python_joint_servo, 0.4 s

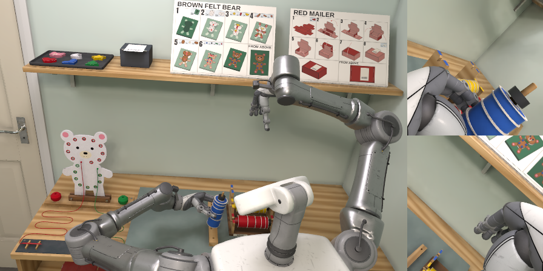R joints 123 59 -62 108 99 -102 78, 532 -89 582, 0 0 -100, 100 0 0, 104, tips 9 -10 133, 25 112 135, 6 113 135, -11 113 131. L joints 51 53 -50 106 133 -39 21, 550 20 175, -61 -76 -23, -79 61 6, 46, tips 14 -19 134, 26 -81 135, 7 -83 135, -11 -46 60. Torso joints 653. Base. Camera -487 322 1058, 87 -19 -46, -18 -98 7
right.servo_j([2.148, 1.031, -1.082, 1.880, 1.736, -1.782, 1.362])
right.gripper.move(0.104)
right.move_thumb(0.009, -0.010, 0.133)
right.move_index(0.025, 0.112, 0.135)
right.move_middle(0.006, 0.113, 0.135)
right.move_ring(-0.011, 0.113, 0.131)
left.servo_j([0.883, 0.931, -0.877, 1.857, 2.329, -0.673, 0.375])
left.gripper.move(0.046)
left.move_thumb(0.014, -0.019, 0.134)
left.move_index(0.026, -0.081, 0.135)
left.move_middle(0.007, -0.083, 0.135)
left.move_ring(-0.011, -0.046, 0.060)
torso.move(0.653)
base.move(0.000, 0.000, 0.000)

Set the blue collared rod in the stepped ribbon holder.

right.move_middle(0.007, 0.113, 0.135)
left.servo_j([1.251, 0.967, -1.223, 1.936, 1.964, -0.510, 0.789])
left.gripper.move(0.032)
left.move_thumb(0.015, -0.041, 0.130)
left.move_index(0.024, -0.071, 0.133)
left.move_middle(0.007, -0.071, 0.132)
